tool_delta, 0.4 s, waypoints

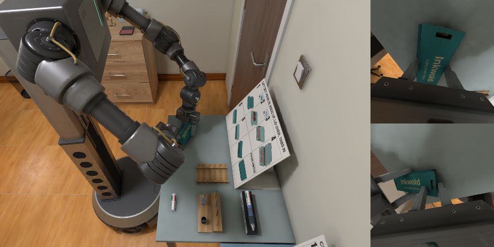R -73 886 661, 23 86 45, -38 51 -77, 29. L -26 901 735, -12 97 -23, 90 1 -43, 60. Camera 923, -3 75 66, 100 3 0

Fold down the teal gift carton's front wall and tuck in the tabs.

R497503502499499499499 L500500503502501499515
